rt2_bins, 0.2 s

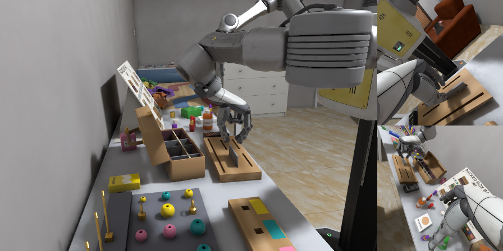R 422 -392 204, 0 0 -100, 82 57 0, 104, tips 9 -10 133, 25 112 135, 7 113 135, -11 113 131. L 481 58 88, -1 -13 -99, 100 -5 0, 17, tips 16 -34 134, 26 -68 135, 7 -67 136, -11 -44 71. Base. Camera 698 730 354, -13 -94 -31, -99 15 -3

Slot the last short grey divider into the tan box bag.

0 128 128 128 128 128 128 0 128 128 128 128 128 128 128 128 128 128 128 128 129 128 117 130 128 127 213 128 128 128 128 128 128 128 128 128 128 128 128 128 128 128
